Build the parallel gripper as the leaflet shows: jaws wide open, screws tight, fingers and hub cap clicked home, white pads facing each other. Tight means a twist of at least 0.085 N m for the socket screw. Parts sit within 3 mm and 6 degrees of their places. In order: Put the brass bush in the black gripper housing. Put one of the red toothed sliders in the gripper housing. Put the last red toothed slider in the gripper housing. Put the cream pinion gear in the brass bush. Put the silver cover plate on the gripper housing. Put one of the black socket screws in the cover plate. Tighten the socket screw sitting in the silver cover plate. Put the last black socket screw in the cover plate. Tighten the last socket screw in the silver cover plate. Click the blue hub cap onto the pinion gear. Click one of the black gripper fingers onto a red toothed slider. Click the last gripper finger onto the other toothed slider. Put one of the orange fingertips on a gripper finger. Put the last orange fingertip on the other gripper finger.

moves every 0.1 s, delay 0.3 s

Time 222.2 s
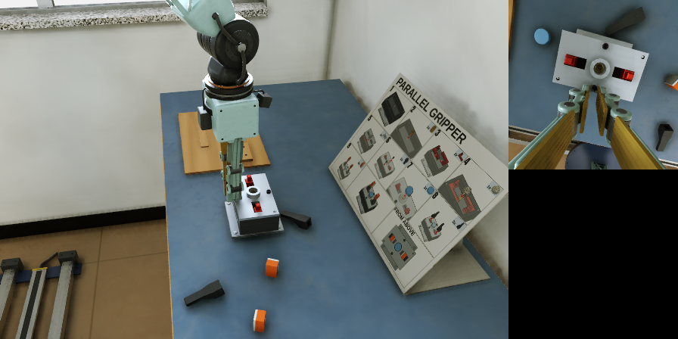C537 R486656435500600500544500410013e416483398

R504500497500461500500
R504500498500461500500
R504500499500461500500
R504500499499461500500
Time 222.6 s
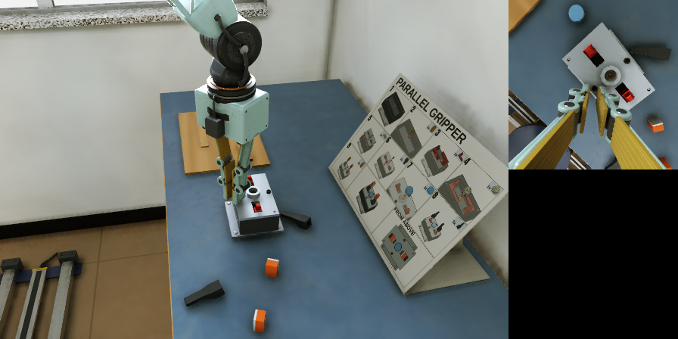C537 R487656434500600501587500451013e417484397

R504501499500462499487
R503501501500474499500
R501500501500490500500
R500500501500498500500
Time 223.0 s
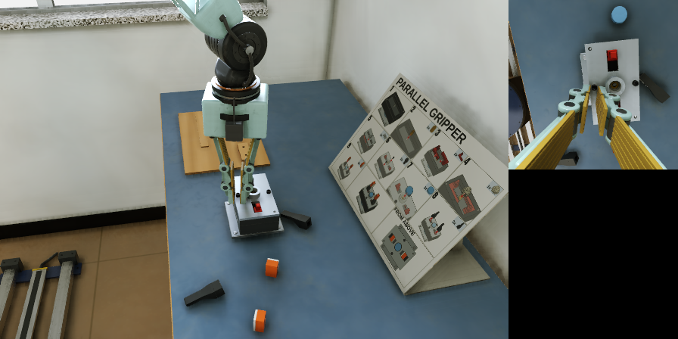C537 R489656434500600500600500509012e418484397

R500500501500501500500
R498500501500513500500
R497500501500529500500
R496500501500537500500
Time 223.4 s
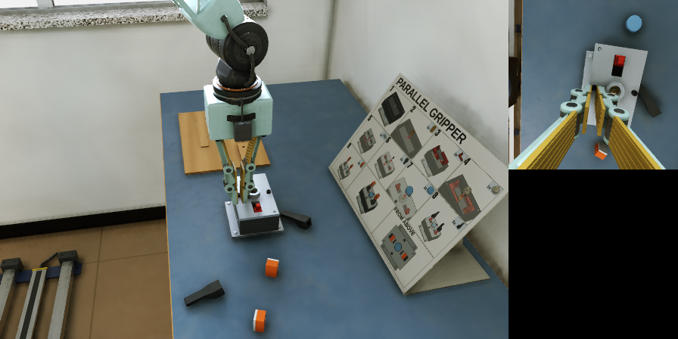C537 R489656434500600500598500519007e418485397

R496500502501539501500
R496500502501540501500
R497500503501540501500
R497500503501540501500
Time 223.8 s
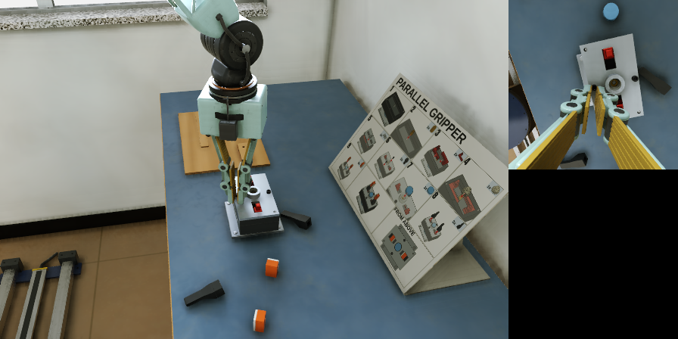C537 R488656434501600499595499468007e417484397

R498500504501540501500
R498500504501539500500
R499500504501539500500
R500500504502539500500
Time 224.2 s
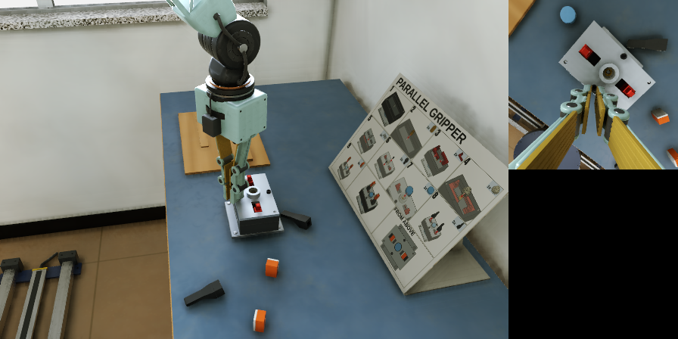C537 R486656435500600499559499420007e416484398

R500500504501539500500
R501500504501540500500
R501500504501540500500
R502500504502539500500
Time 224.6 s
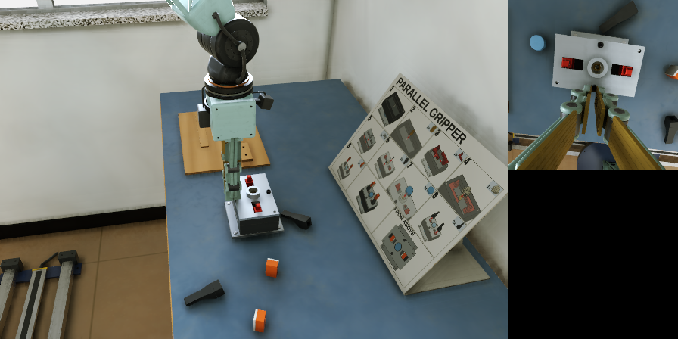C537 R485656437500600499503499400007e416484399

R502500503501539499500
R503500503500539499500
R503500502500539499500
R504500502501539500500
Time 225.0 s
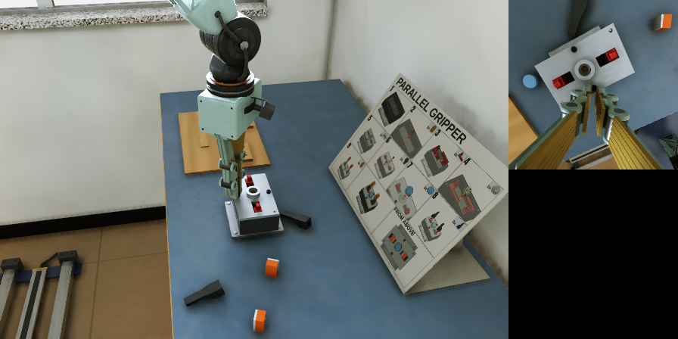C537 R486656439500600499445499416007e416485400

R504500501501539499500
R504500500501536499510
R502500500500522499505
R501501499500507499500
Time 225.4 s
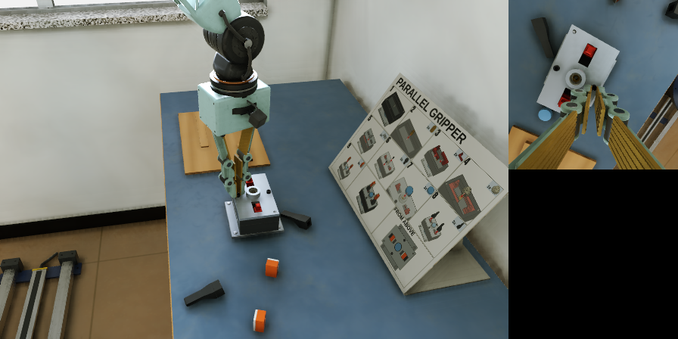C537 R487656440499600499407499463007e418486401

hold
R500500500
hold
R500500500500497500500
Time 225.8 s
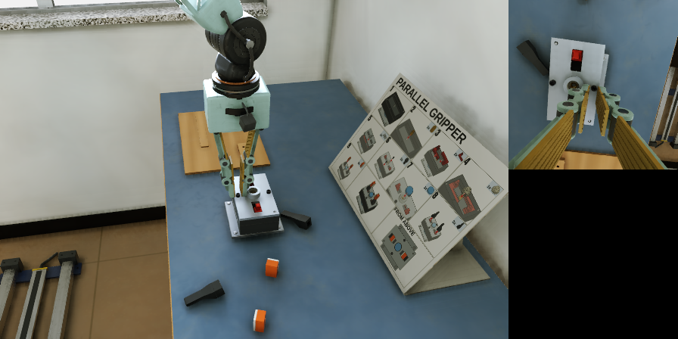C537 R488656440500600500402500482012e418486401

R499500500500483500500
R497500499500468500500
R496500498500462500500
R497500498500461500500
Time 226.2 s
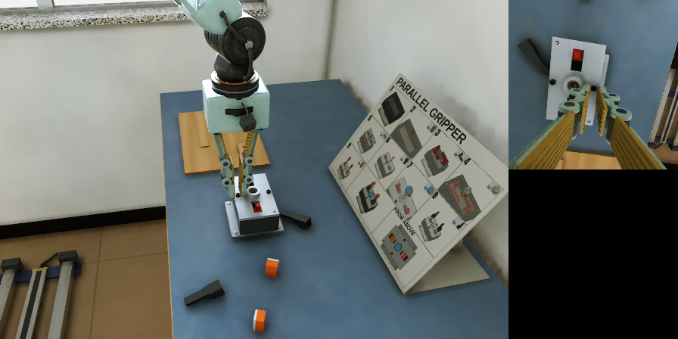C537 R488656440500600500404500471012e418486400

R498500497500461500500
R498500497500461500500
R498500496500461500500
R498500496500461500500
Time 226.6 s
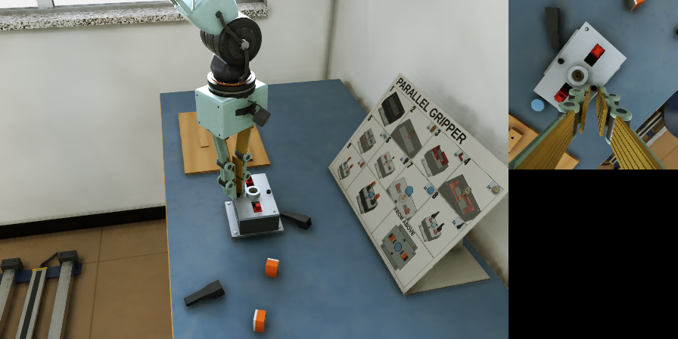C537 R486656439500600500438500422013e417485400

R499500496500462500500
R500500496500462500500
R500500496500461500500
R501500496500461500500
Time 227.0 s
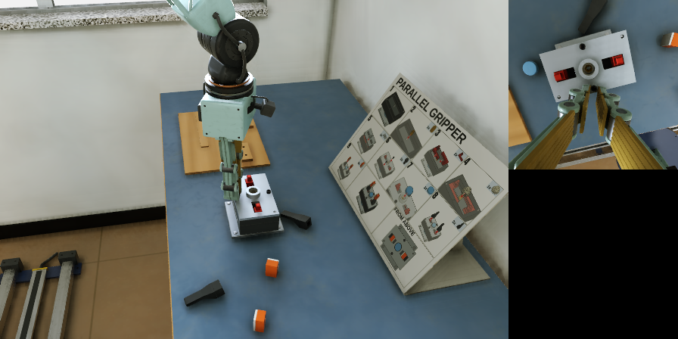C537 R486656437500600500494500400013e416484399

R502500497499461500500
R502500497499461500500
R502500497500462500500
R503500497500462500500
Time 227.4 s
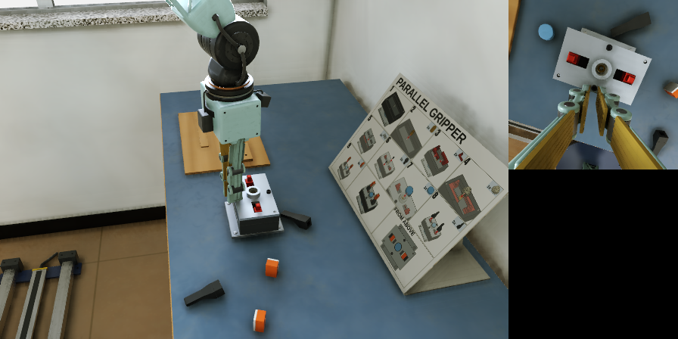C537 R486656435500600500552500415013e416484398

R504500498500461500500
R504500498500461500500
R504500499500462500500
R504500500500462500500
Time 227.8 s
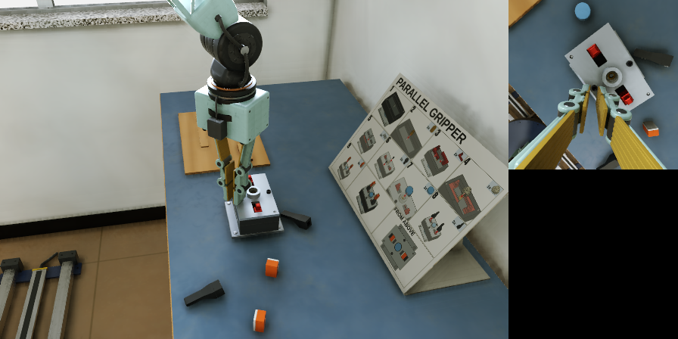C537 R487656434500600500591500459013e417484397

R504500500500467499487
R502500500500483499500
R500500501500496500500
hold
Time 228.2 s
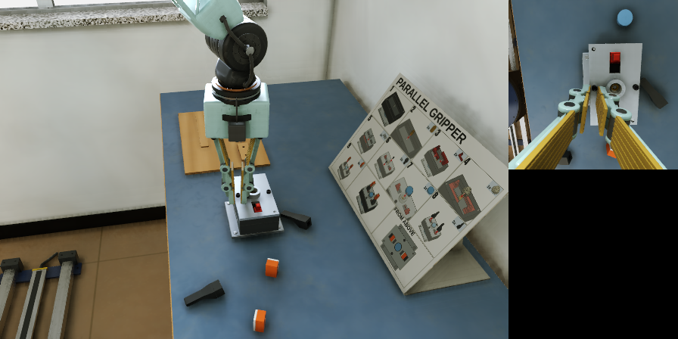C537 R489656434500600500599500515012e418485397

R500500500
hold
hold
hold
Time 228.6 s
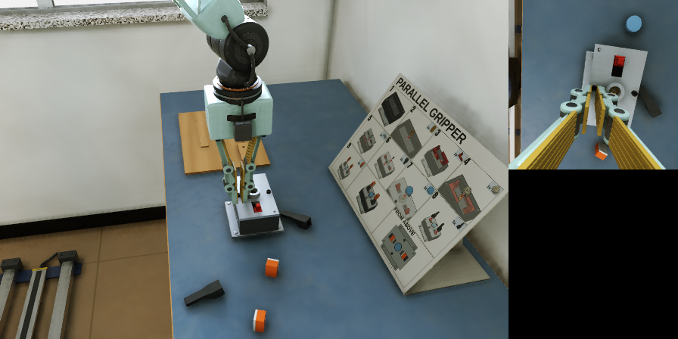C537 R489656434500600500598500519007e418485397

R498500500500517500500
R496500500500534500500
R496500501500539500500
R496500501500538501500
R497500502501538502500
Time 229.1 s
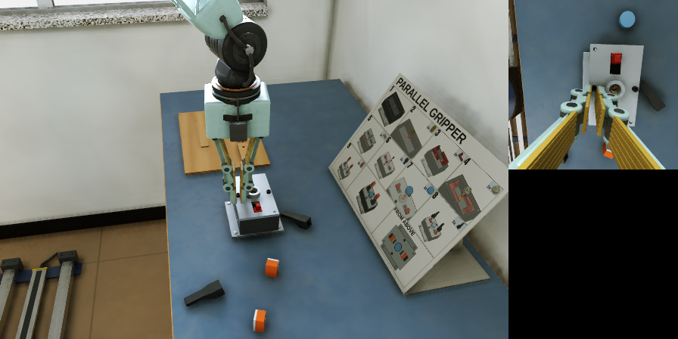C537 R488656434501600500600499492007e417484397

R497500502501539501500
R497500502501539501500
R498500503501538500500
R498500503501538501500
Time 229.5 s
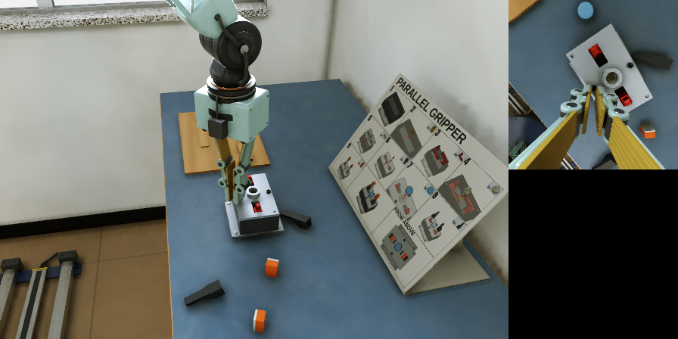C537 R487656435500600500578499437007e417484398

R499500504501539501500
R499500504501539500500
R500501504501539500500
R500500504501539500500
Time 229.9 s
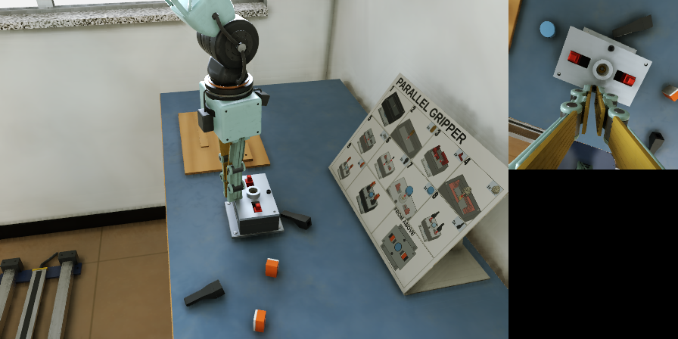C537 R486656436500600499528499404007e416484399

R501500504501539500500
R502500503501539500500
R502500503501539500500
R503500503501538500500
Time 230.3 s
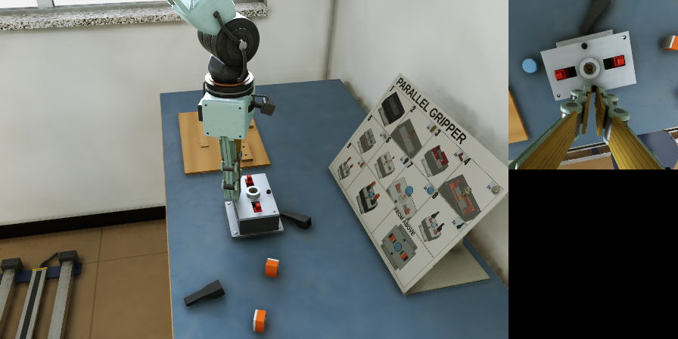C537 R486656438500600499468499405007e416484400

R503501503501538499500
R503501502501539499500
R504501501501539499500
R503501501500533499510
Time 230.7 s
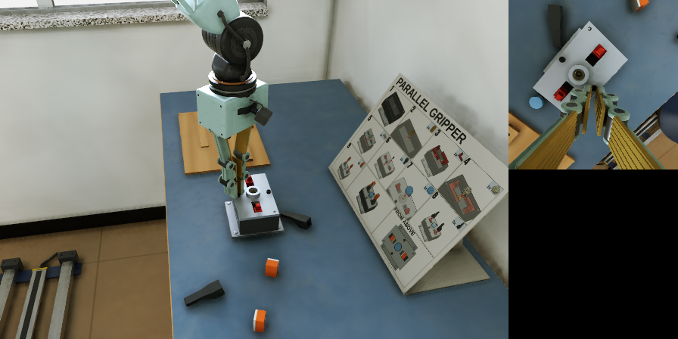C537 R487656439499600499420499440007e417485401

R502501500500517499505
hold
R500500500
R499499500501493500500
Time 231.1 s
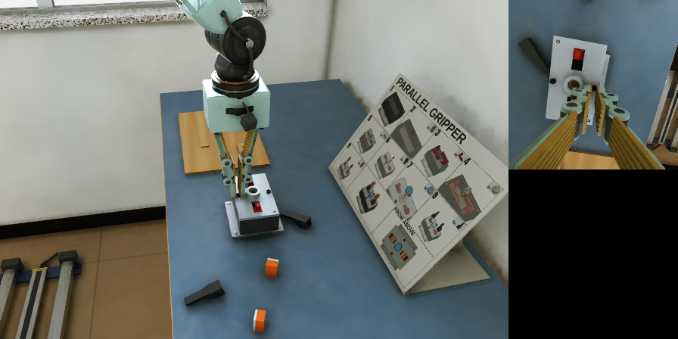C537 R488656440500600499402499482013e418486401

R498500499500478500500
R497500499500466500500
R497500499500461500500
R497500498500460500500
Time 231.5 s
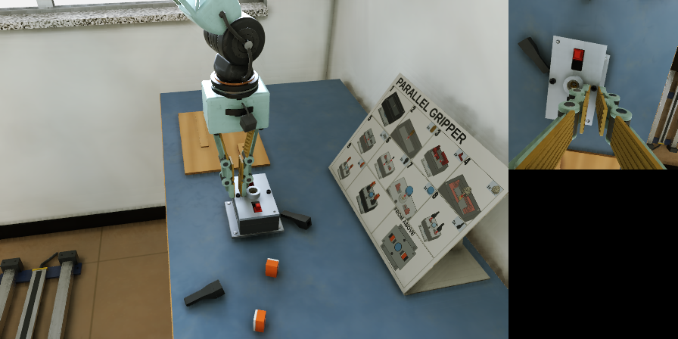C537 R488656439500600500406500467012e417485400

R497500497500461500500
R498500497500461500500
R498500496500461500500
R498500496500461500500
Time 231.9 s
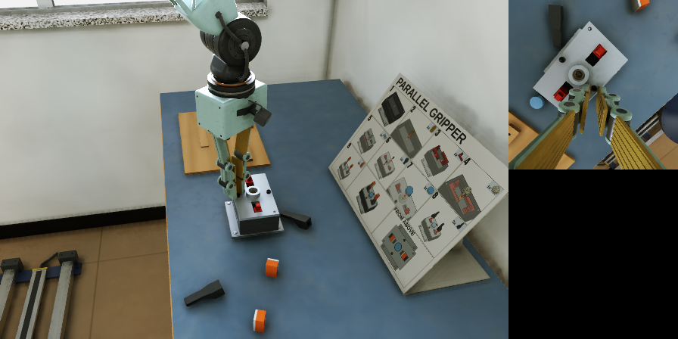C537 R486656439500600500442500419013e417484400

R499500496500462500500
R500500496499462500500
R501500496499461500500
R501500497500461500500
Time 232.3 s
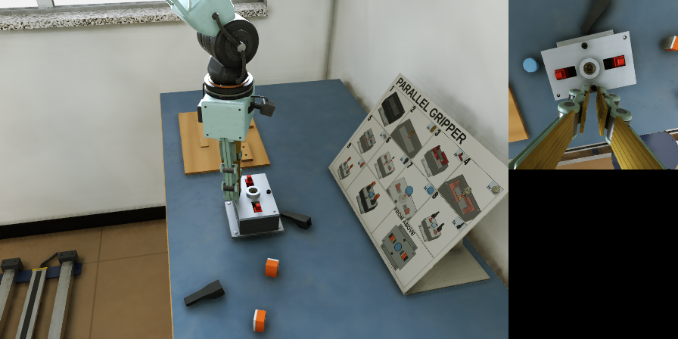C537 R486656437500600500491500400013e416484399

R502500497500461500500
R503500497500461500500
R503500497500462500500
R503500497500462500500
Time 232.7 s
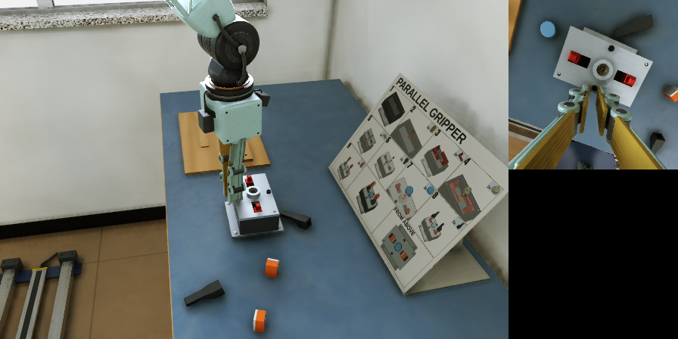C537 R486656435500600500556500417013e417484398

R503500498500461500500
R504500498500461500500
R504500499500461500500
R504500500500462499487
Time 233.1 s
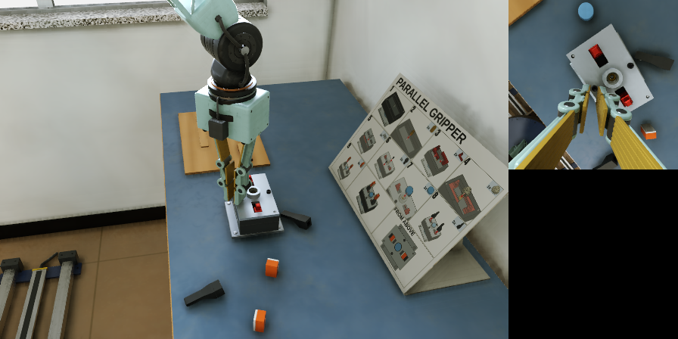C537 R487656434500600501593500463013e417484397

R503501500500472499500
R502500500499488500500
hold
hold
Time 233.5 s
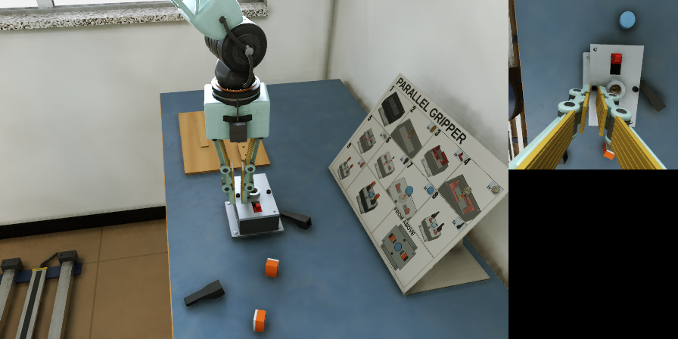C537 R489656434500600501599500517008e418484397

hold
R498500500500515500500
R497500500500530500500
R496500500500535500500
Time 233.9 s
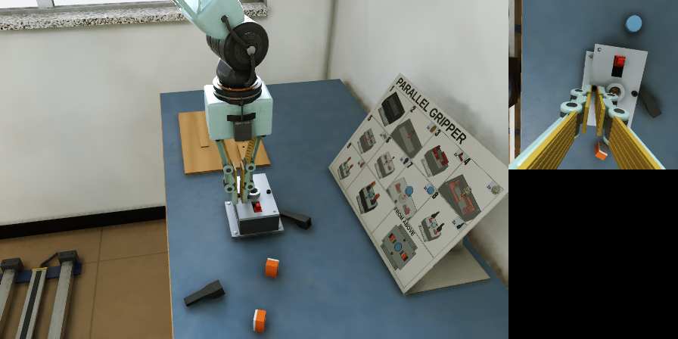C537 R489656434500600500598500518007e418485397

R497500500501534501500
R497500501501534501500
R497500501500534501500
R497500502500534501500
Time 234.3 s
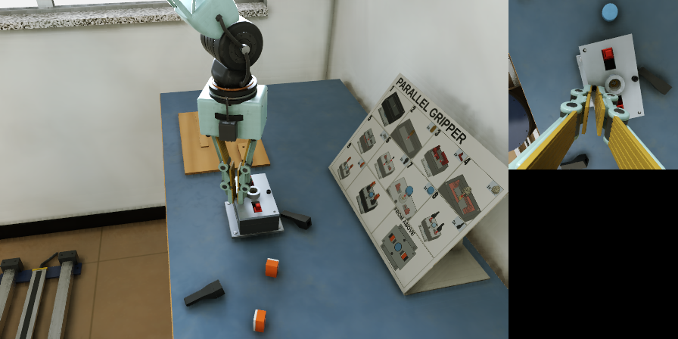C537 R488656434501600500595499469007e417484397

R497500502501535501500
R498500503501535501500
R498500503500534501500
R499500503500534500500
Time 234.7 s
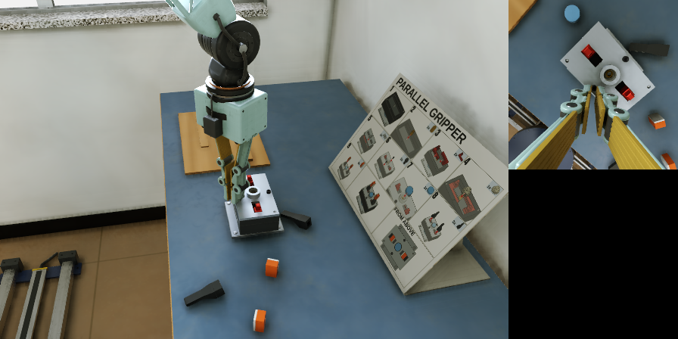C537 R486656435501600500566499425007e416484398

R499500503501535500500
R499500503502535500500
R500500503501533500500
R500501502500520500500
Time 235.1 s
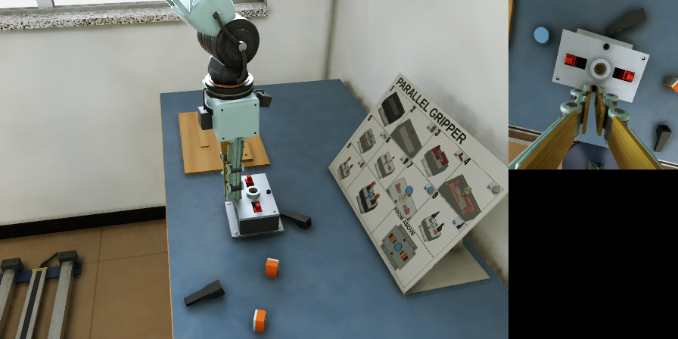C537 R486656436501600499519499402007e416484399

hold
hold
R500501500501501500510
R500501500500501500504
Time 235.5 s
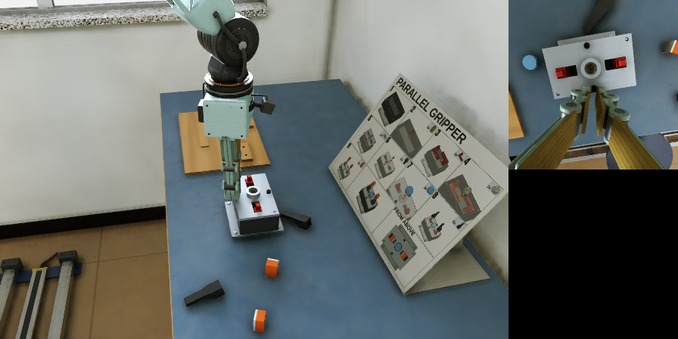C537 R486656437500600499488499401008e416484400

hold
hold
R500500500
hold
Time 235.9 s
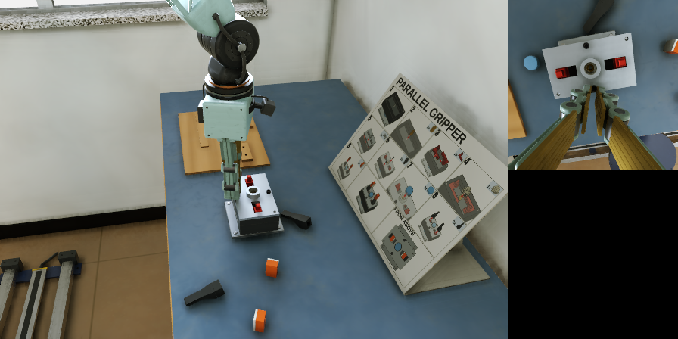C537 R486657437500600500487501401012e416484399

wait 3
R500491500
R500482503500499499524
R502474513500497497500
R505473526500494495500
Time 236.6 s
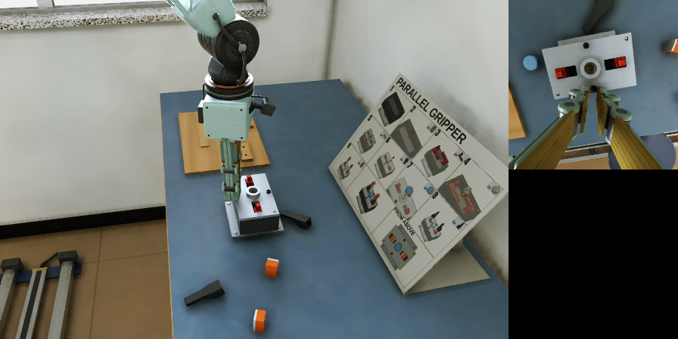C537 R486655437500600500487500401012e416483399

R508481541500491492500
R511494553501488490500
R513513554500487489500
R514528546500488488500
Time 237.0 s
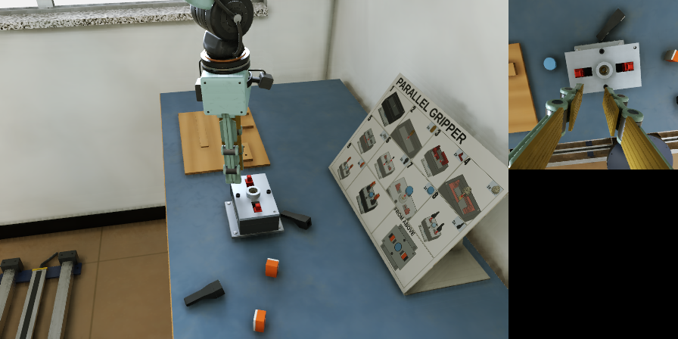C537 R488645448508600501496501400036e408479401

R512540532501490489500
R509542517502492491500
R506533507502495494500
R503521502
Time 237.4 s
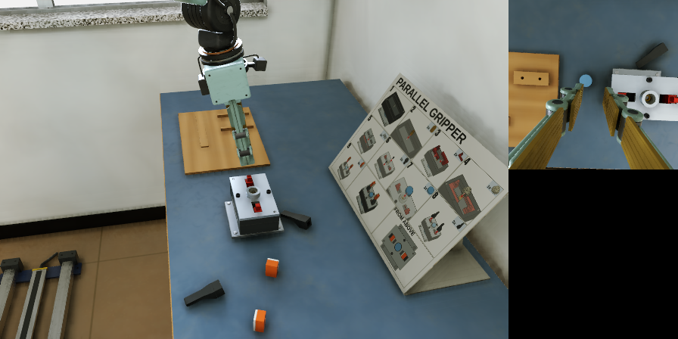C537 R493655468522598502514499401036e410488416

R501509500501499498500
hold
hold
hold
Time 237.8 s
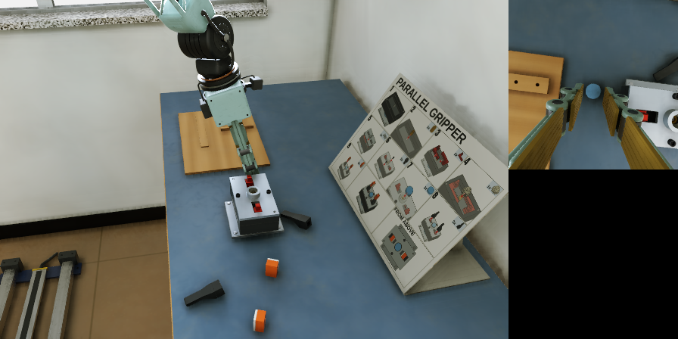C537 R495665470527596504518499402036e414493420

R501506499
R502510499
R502513500
R502512501
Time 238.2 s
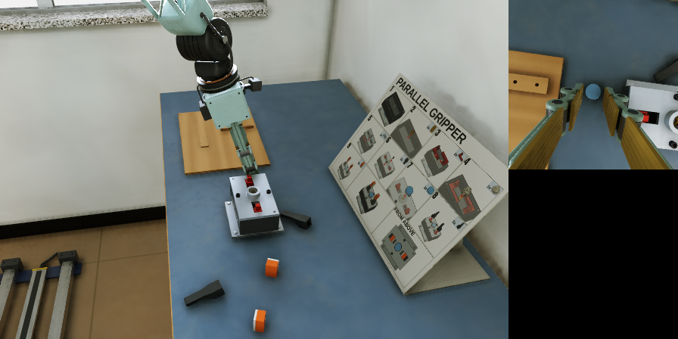C537 R495666470527596504518499402036e414493420

R502510501
R501508500
hold
R500501500
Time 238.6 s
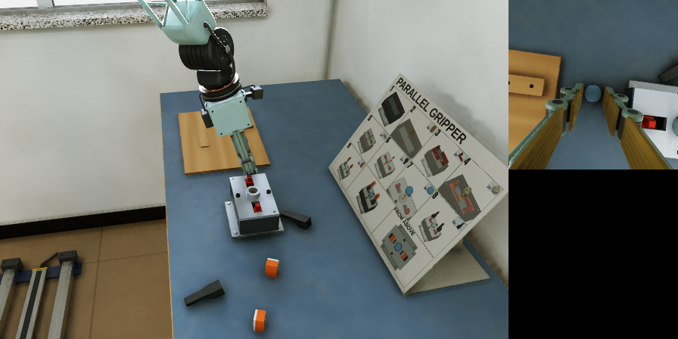C537 R496671470527596504518499402036e417496421

hold
hold
R500500500501500500463
hold
R500500500500500500500
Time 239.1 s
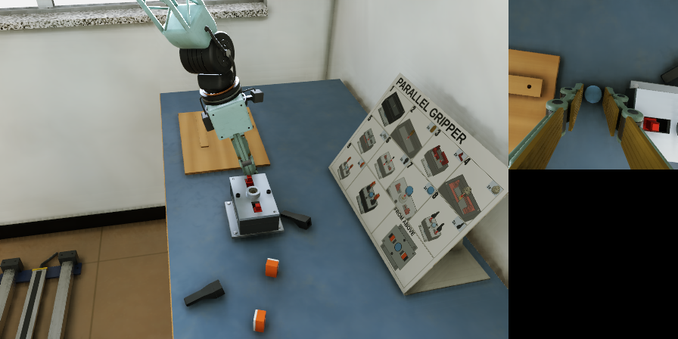C537 R496672470527596504518499402036e417497422

hold
R500499500
R500493500
R500484500
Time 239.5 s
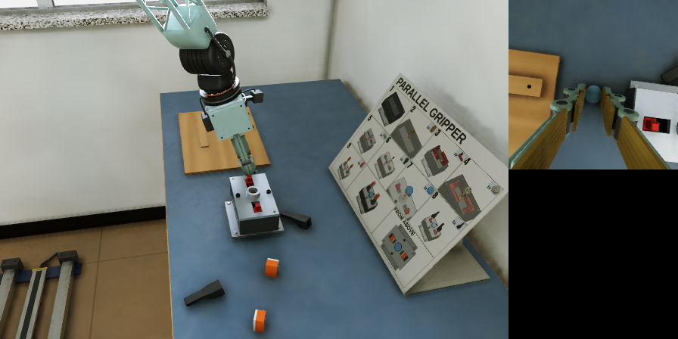C537 R496672470527596505518500402027e417497422

R500472499500499500500
R500463497500498501500
R500454492500496501500
R500451485499495501500
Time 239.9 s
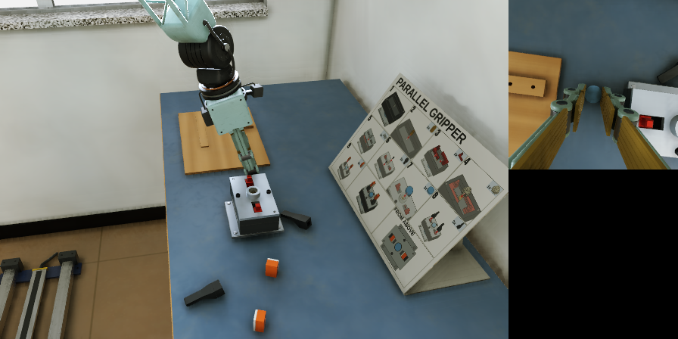C537 R496665470528596505519500402027e414492419

R499457473500494501500
R499467461500494501500
R500484451500495501500
R499499449499495501500
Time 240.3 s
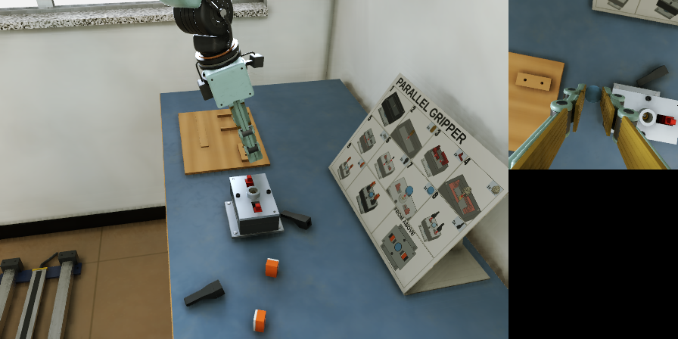C537 R496645463527596507526500404027e406480407

R500514457499496501500
R499520469499498500500
R500521483498499500500
R500515494
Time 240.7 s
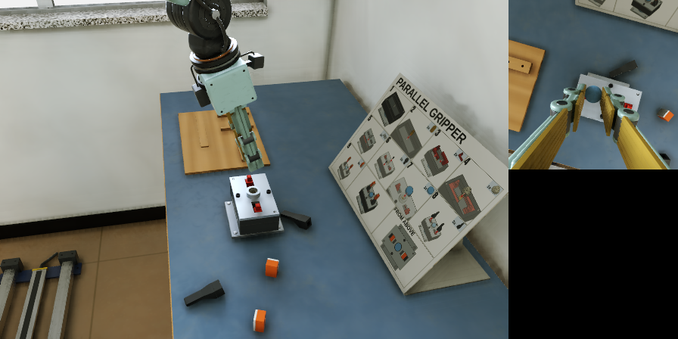C537 R496643442526596511534502406027e405474394

R500508499
hold
hold
hold
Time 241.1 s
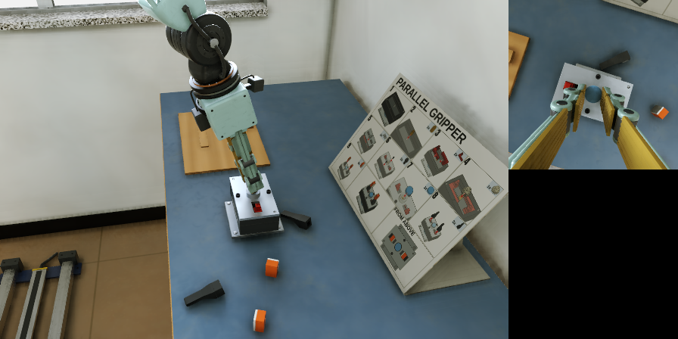C537 R496650438526596510535500406027e408477394

R499504500
R499507500501500499500
R500508500
R500506500
